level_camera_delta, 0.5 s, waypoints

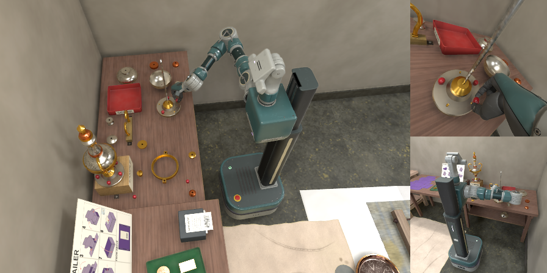R -161 1395 1096, -9 99 -10, -73 0 68, 5, tips 15 33 124, 15 60 126, 7 45 63, -10 43 56, -22 42 51. Base. Camera 2165, 0 86 52, 100 0 0

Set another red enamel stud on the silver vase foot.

R499515499499500501495t500503499i500497499m500500500r500500500l501499501 B500500500
